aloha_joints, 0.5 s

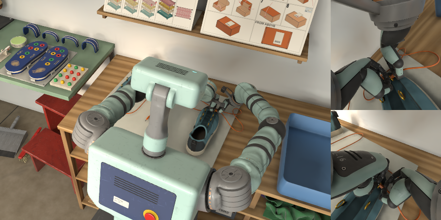R joints 95 35 -88 53 130 -61 52, 656 -50 67, -43 42 -80, 90 13 -42, 0, tips 15 32 90, 16 46 91, 5 37 53. L joints 90 23 -71 67 70 -78 93, 660 -27 73, -2 -9 -100, -100 0 2, 0, tips 15 -31 90, 16 -43 91, 5 -37 57. Torso joints 166. Base. Camera -447 -247 1123, 66 28 -70, 43 -90 5
[1.569, 0.410, -1.238, 1.167, 1.215, -1.366, 1.623, 0.00, 0.015, -0.031, 0.090, 0.016, -0.043, 0.091, 0.005, -0.037, 0.057, 1.663, 0.613, -1.539, 0.917, 2.277, -1.058, 0.908, 0.00, 0.015, 0.032, 0.090, 0.016, 0.046, 0.091, 0.005, 0.037, 0.053, 0.166, 0.000, 0.000, 0.000]

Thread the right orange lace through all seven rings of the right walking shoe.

[1.568, 0.408, -1.238, 1.166, 1.215, -1.366, 1.623, 0.00, 0.017, -0.043, 0.084, 0.018, -0.033, 0.085, 0.005, -0.037, 0.056, 1.663, 0.613, -1.539, 0.919, 2.276, -1.058, 0.908, 0.00, 0.015, 0.031, 0.091, 0.016, 0.047, 0.091, 0.005, 0.037, 0.053, 0.166, 0.000, 0.000, 0.000]
